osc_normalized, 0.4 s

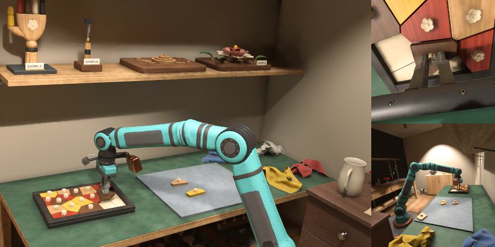R 788 371 57, 0 0 -100, 100 -8 0, 17. Camera -676 1107 896, 76 -58 -30, -58 -81 10

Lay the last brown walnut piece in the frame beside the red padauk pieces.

[0.003, 0.000, -0.061, 0.000, 0.000, 0.000, 1.00]
